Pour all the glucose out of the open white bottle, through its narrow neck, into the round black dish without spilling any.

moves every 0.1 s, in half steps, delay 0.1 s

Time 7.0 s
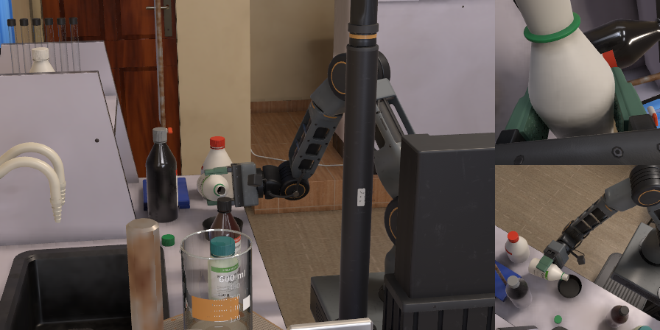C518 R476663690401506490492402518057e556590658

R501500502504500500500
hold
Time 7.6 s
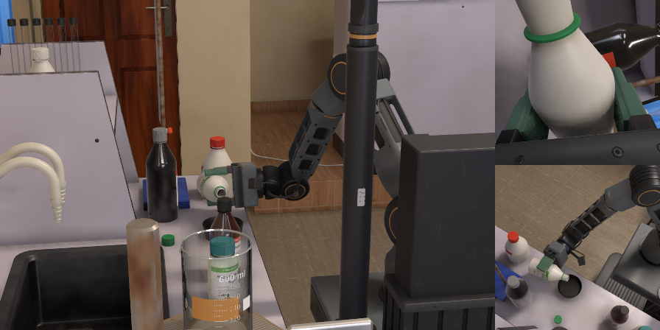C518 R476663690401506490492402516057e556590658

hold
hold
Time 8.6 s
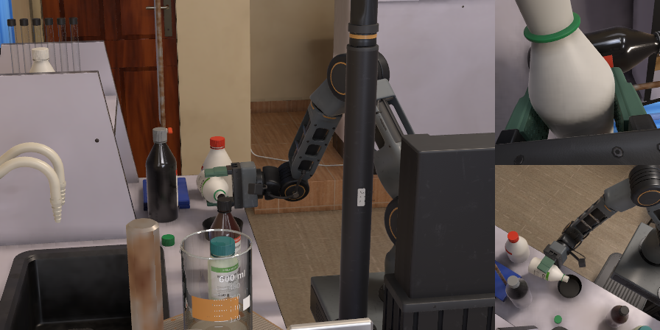C518 R475663690401505490495400497057e555590658

R499496494549498506500
R499490492548498505500
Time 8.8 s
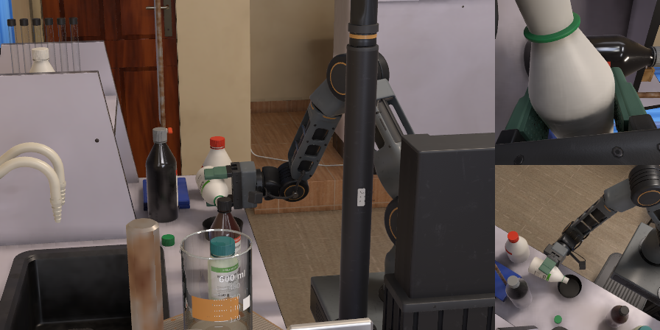C518 R475663690401505490497402483057e555590658

R500484489546498504500
R501480487542500505500
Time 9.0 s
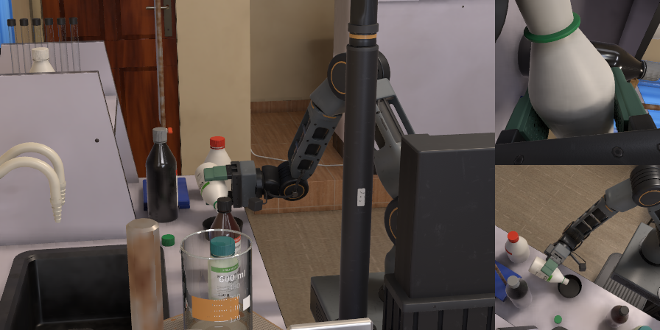C518 R475661689401505490499408461057e556589657

R500480485537500505500
R500482485534500502500
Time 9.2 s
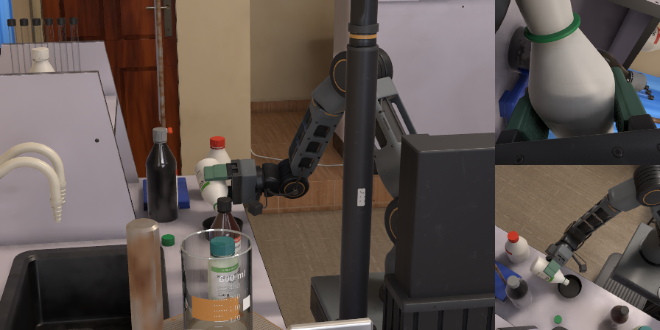C518 R475659687401504491501415448057e557587655

R502482486529498502500
R502482486528498503500
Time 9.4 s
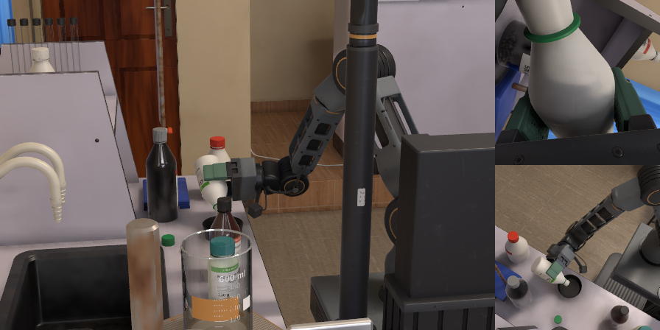C518 R475657686401505491502421438057e558586653

R500484485528500503500
R501486482528500503500
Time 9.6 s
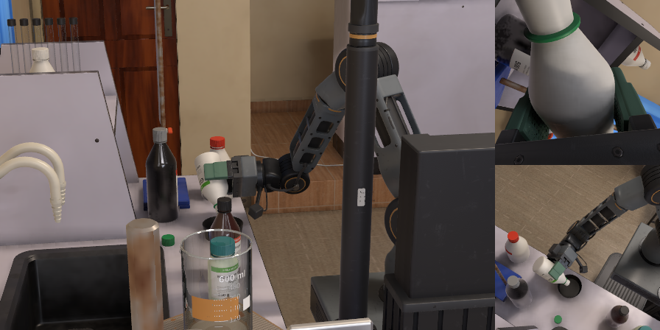C518 R475655684401505491503429430057e559585651

R503486481528500503500
R501486482528500503500
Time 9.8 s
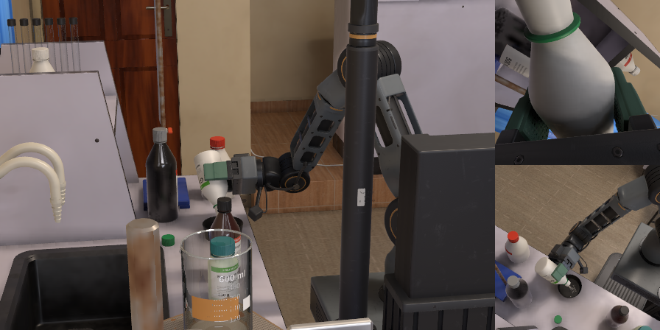C518 R475654682400505492504437423057e560583649

R502488479528498503500
R502488479528498503500
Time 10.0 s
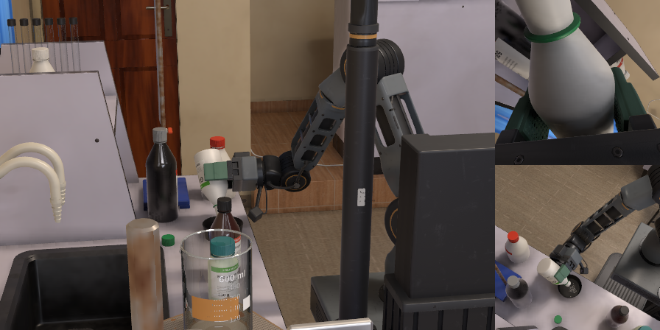C518 R475653680400505491504443418057e561583648

R503490481526500504500
R503492481526500504500
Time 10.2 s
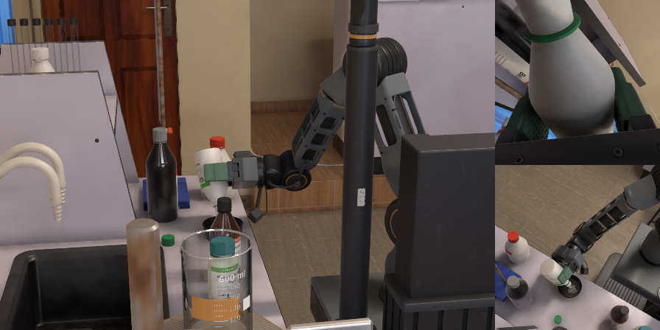C518 R476651677400504492506455411057e562582645

R502492479525500502500
R502494479523500503500
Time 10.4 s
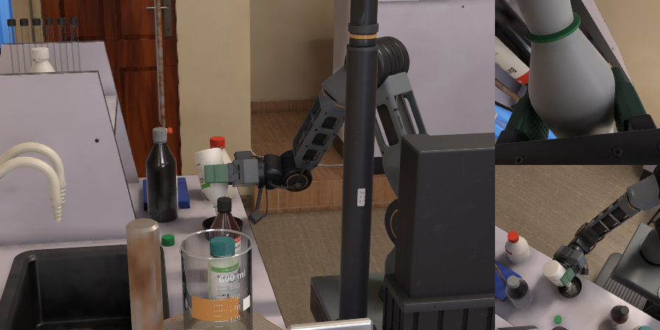C518 R476650675400504492506464407057e563581643

R501494482521500504500
R500494485519500503500
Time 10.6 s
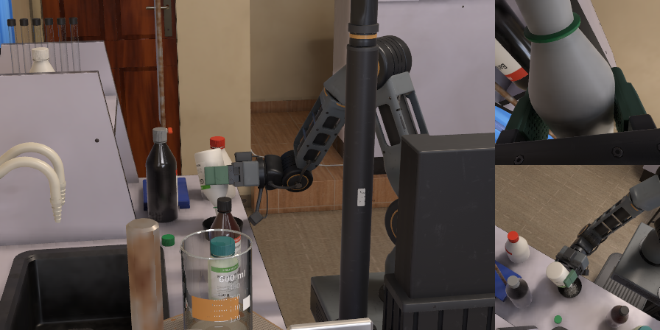C518 R476650673400503492507472404057e563580642

R502496486516500502500
R501496488513500501500
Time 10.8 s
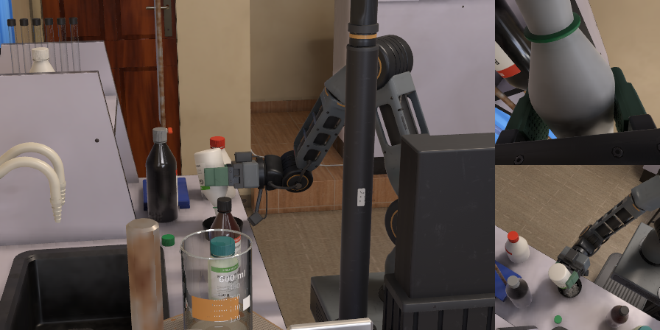C518 R476649672400503492507478403057e564580641

R499498494509500500500
R501500497
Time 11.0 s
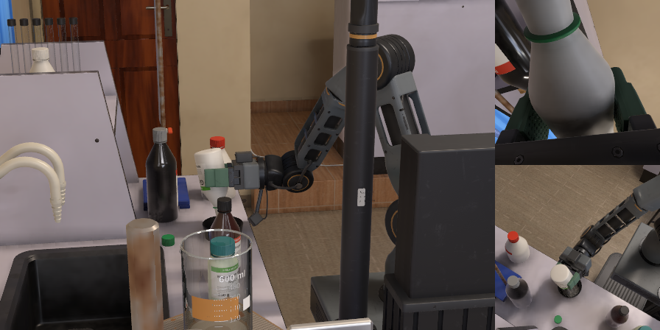C518 R476649671400504492507481402057e564580641

R502500499
hold
